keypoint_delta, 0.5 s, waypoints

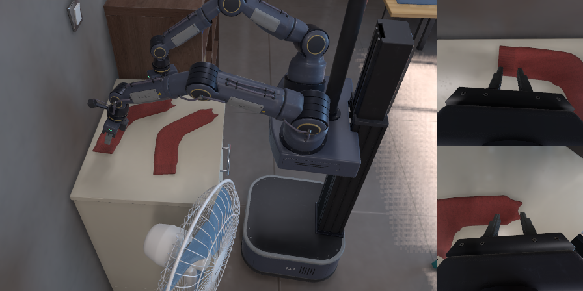R -216 1043 1282, 0 100 0, 90 0 43, 43. L -395 1041 1029, -38 93 6, 16 0 99, 31. Base. Camera 1323, 0 73 69, 100 0 0

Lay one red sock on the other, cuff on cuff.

R484534490499499500499500500 L482533500499500500499500500 B500500500
